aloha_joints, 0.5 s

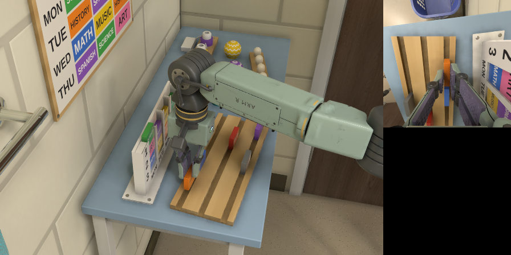R joints -82 102 89 95 78 90 -107, 671 290 61, 0 0 -100, 100 5 0, 11. Torso joints 562. Base. Camera 393 966 757, 30 -72 -62, -92 -39 1
[-1.424, 1.788, 1.547, 1.662, 1.355, 1.572, -1.861, 0.09, 0.562, 0.000, 0.000, 0.000]

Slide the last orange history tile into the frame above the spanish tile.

[-1.346, 1.924, 1.450, 1.507, 1.228, 1.708, -1.869, 0.00, 0.562, 0.000, 0.000, 0.000]
